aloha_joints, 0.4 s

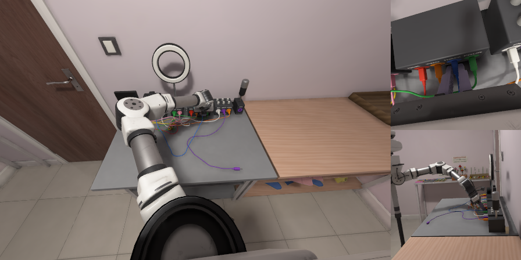R joints -31 99 109 89 111 55 -68, 907 -115 850, 53 -2 -85, -3 -100 0, 12. Torso joints 621. Base. Camera 249 -8 1412, 67 -6 -74, -9 -100 0
[-0.533, 1.728, 1.899, 1.553, 1.943, 0.963, -1.184, 0.11, 0.621, 0.000, 0.000, 0.000]

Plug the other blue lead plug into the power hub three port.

[-0.533, 1.729, 1.901, 1.556, 1.946, 0.965, -1.188, 0.21, 0.622, 0.000, 0.000, 0.000]
